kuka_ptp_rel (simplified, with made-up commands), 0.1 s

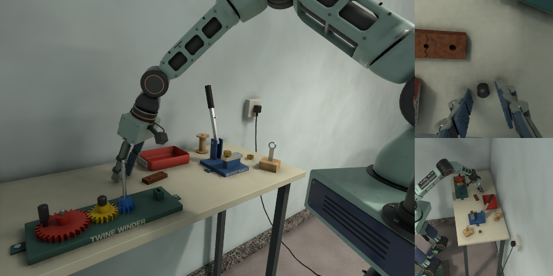R joints -37 49 25 92 -40 24 27, 409 530 25, 21 32 -92, -84 54 0, 38. Torso joints 319. Camera -257 454 316, 93 -23 -27, -23 -97 5

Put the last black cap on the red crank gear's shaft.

PTP_REL {A1 -0.02, A2 0.05, A3 0.00, A4 -0.03, A5 -0.01, A6 0.02, A7 -0.01}
GRIP(10.0)
